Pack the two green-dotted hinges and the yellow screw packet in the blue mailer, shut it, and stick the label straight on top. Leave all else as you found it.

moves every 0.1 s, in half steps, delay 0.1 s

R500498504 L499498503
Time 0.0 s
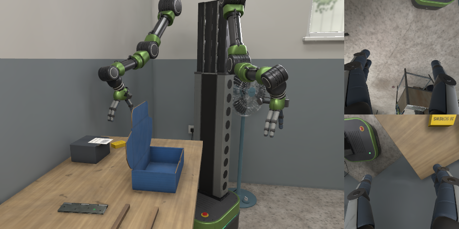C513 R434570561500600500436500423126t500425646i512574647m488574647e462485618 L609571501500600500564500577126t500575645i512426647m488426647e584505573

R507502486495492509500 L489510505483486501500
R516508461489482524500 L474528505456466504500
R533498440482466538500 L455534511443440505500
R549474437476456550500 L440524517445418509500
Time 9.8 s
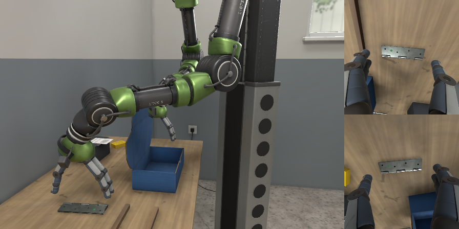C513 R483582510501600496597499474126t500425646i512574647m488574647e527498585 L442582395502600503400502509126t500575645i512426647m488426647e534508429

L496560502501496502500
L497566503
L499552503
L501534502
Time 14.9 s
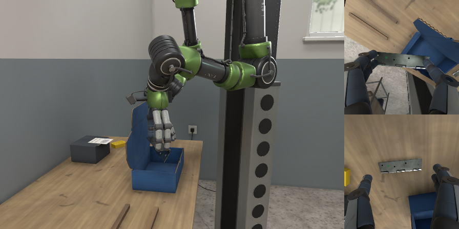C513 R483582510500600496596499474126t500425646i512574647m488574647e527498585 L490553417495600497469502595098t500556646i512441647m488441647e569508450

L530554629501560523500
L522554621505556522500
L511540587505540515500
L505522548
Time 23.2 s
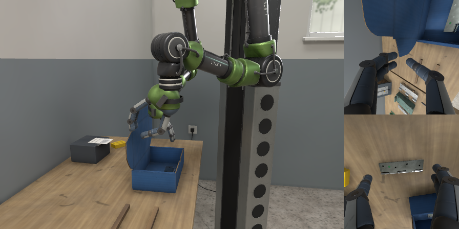C513 R482583511501600496597498475126t500425645i512573647m488573647e528498584 L479545413438577517576564486018t500518646i512483647m488483647e572507450

hold
hold
hold
hold
R499500498
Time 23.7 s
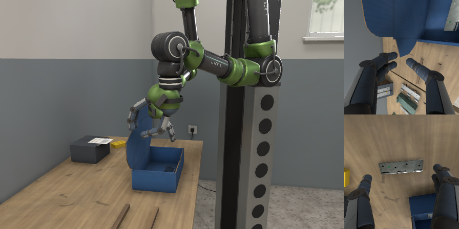C513 R483583511501600496597499475126t500425645i512574646m488574647e528498584 L479545413438577517575564485018t500518646i512483647m488483647e572507450

R498500496 L500500500
hold
hold
hold
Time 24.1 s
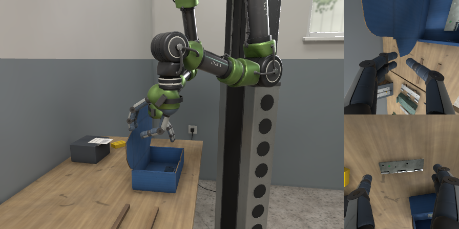C513 R482583510501600496597498475126t500425645i512574646m488574647e528498584 L479545413438577517575564485018t500518646i512483647m488483647e572507450

R503530501
R503558501501502502500
R503564501
R503548501
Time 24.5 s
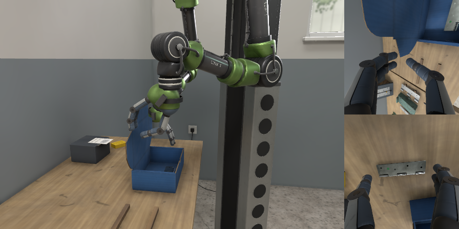C513 R483588510500600496597499474126t500425645i512574646m488574647e527499583 L479545413438577517575564485018t500518646i512483647m488483647e572507450

R502530499
R500522500
R501514502
hold
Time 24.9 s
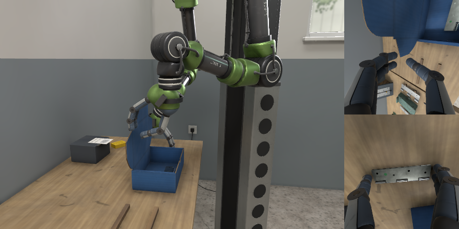C513 R483594510500600497596499474126t500425645i512574646m488574647e526500581 L479545413438577517575564485018t500518646i512483647m488483647e572507450

hold
hold
Rt500505500i500495501m500495500
Rt500513500i500487500m500488500
Rm500488500
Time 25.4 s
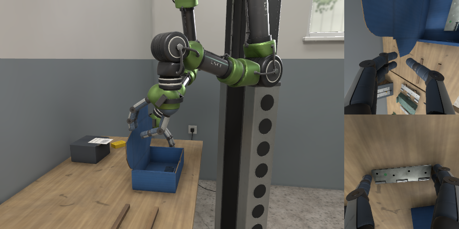C513 R483594510500600496597499474126t500425645i512573646m488572647e526500580 L479545413438577517575564485018t500518646i512483647m488483647e572507450

Rt500513501i500486501m500488500
Rt500507502i500494502m500495501
R501504502t500519505i500485505m500486504
Rt500530505i500476505m500477505
Rt500534504i500472505m500473505
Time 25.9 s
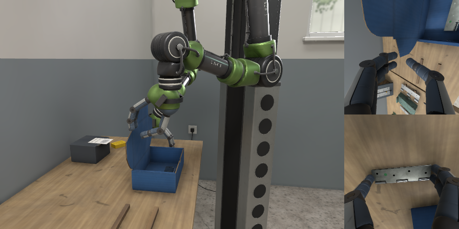C513 R483594510500600497596499474120t500431645i512569646m488568646e526500580 L479545413438577517575564485018t500518646i512483647m488483647e572507450

Rt500534503i500472504m500472504
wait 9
Rt500517503i500486503m500486503
R501508502t500501500i500500501m500500501
Rt500499500i500502500m500502500
R501510502t500498500i500503500m500502500
Rt500497500i500503500m500503500
Rt500495501i500505500m500505500
Rt500494501i500504501
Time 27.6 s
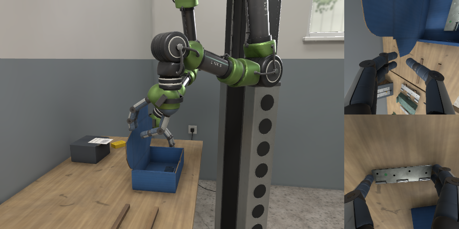C513 R482594510500600496596499474126t500429644i512573645m488572646e526500580 L479545413438577517575564485018t500518646i512483647m488483647e572507450

hold
Ri500499502m500500501
hold
Rt500508501i500490501m500490501
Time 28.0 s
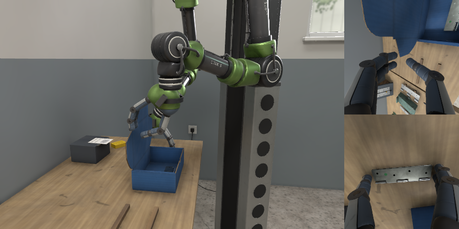C513 R482594510499600496597500474126t500424645i512576646m488576646e526500580 L479545413438577517575564485018t500518646i512483647m488483647e572507450

Rt500512500i500486500m500486500 L500500500
Rt500512500
Rt500514501i500486501m500487501
Rt500503501i500484501m500500501
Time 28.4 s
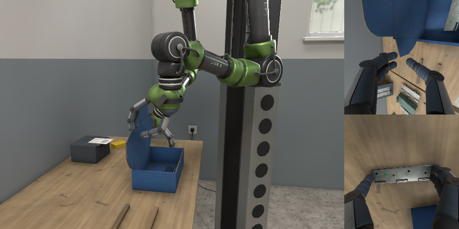C513 R483594510500600496596499474123t500429644i512570645m488568645e526500580 L479545413438577517575564485018t500518646i512483647m488483647e572507450

Rt500502502i500483502
Rt500510503i500492503m500492502
Rt500524504i500487504m500482503
Rt500535503i500478504m500474503
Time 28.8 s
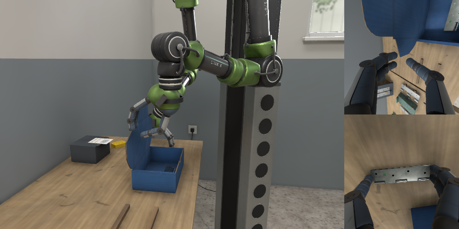C513 R483594510500600496597499474121t500429644i512567645m488568646e526500580 L479545413438577517575564485018t500518646i512483647m488483647e572507450

Rt500538503i500473504m500472503
Ri500472504m500471503
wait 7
R503506503
R503500503
R503496501
R503492501
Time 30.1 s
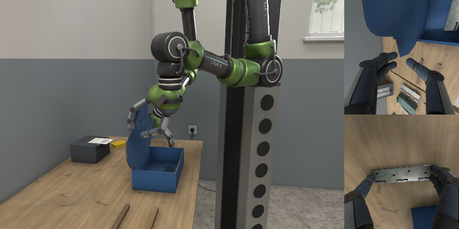C513 R482594510500600496596499474118t500432644i512567645m488567646e526500580 L479545413438577517575564485018t500518646i512483647m488483647e572507450

R503492501t500530502i500477503m500476503
R502492504t500525500i500480501m500480501
R502482504
R503476501t500527499i500478501m500478501
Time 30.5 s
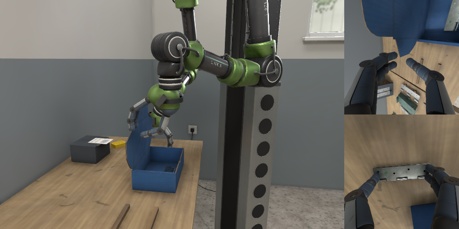C513 R483592510500600496596499474098t500443646i512559647m488558647e526500581 L479545413438577517575564485018t500518646i512483647m488483647e572507450

R502478499
hold
hold
hold
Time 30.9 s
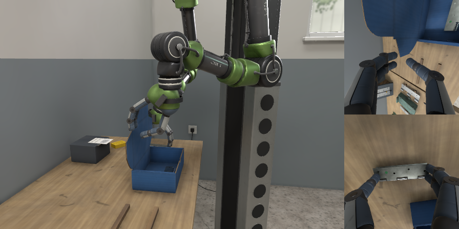C513 R483589510500600496597499474098t500444646i512559647m488559647e526499582 L479545413438577517575564485018t500518646i512483647m488483647e572507450

hold
R535474480504474500500 L489486494486532508500
R571450463507448501500 L478472485471564515500
R597430447510428502500 L469462479460588519500
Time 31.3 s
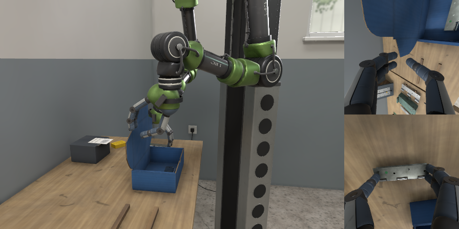C513 R484588510500600497597499476098t500444646i512559647m488559647e525499583 L478545413438576519574564481018t500518646i512483647m488483647e572507450

R601426441510422502500 L466460478457594521500
R589422429511422506500 L466458478457596521500
R572422414510422509500 L468458477457596521500
R542428397510424513500 L470456476454596520500
